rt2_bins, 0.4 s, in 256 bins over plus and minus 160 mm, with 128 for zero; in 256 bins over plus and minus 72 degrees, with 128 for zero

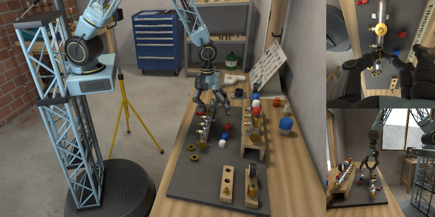R 602 -202 157, 4 -2 -100, 91 -41 4, 9, tips 0 -19 176, 30 94 176, 0 14 177, -30 94 176. Base. Camera 303 -1137 733, 8 86 -51, 99 -13 -7

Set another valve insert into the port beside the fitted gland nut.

0 128 128 113 128 128 128 255 128 128 128 128 128 128 128 128 128 128 128 128 128 128 128
